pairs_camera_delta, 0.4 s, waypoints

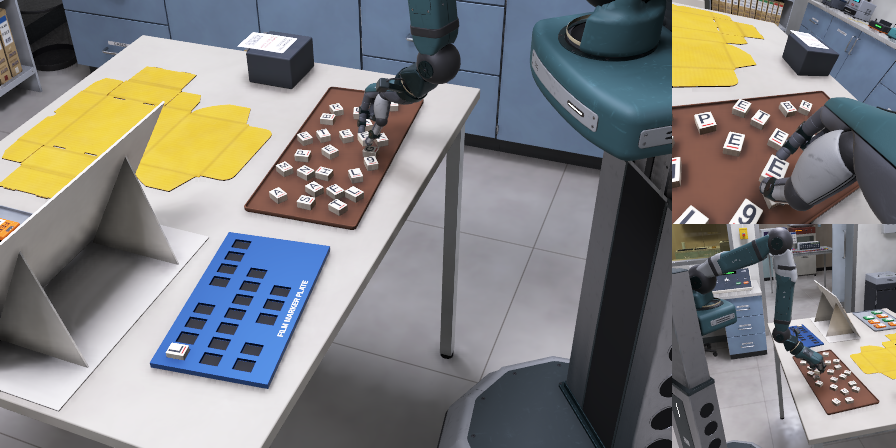R 58 -174 1686, -32 82 47, -35 -56 75, 12, tips 15 27 124, 15 65 125, 7 43 64. Base. Camera 937, -5 -79 -61

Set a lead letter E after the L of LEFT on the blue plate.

position x=-54 y=+52 z=-65 rotation rx=-1.1 ry=-9.9 rz=-7.0 grip=-12 thumb thumb_x=+1 thumb_y=+10 thumb_z=-3 index index_x=+2 index_y=-10 index_z=-3 middle middle_x=+0 middle_y=+1 middle_z=-2 | base forward=+0 left=+0 turn_left=+0.0
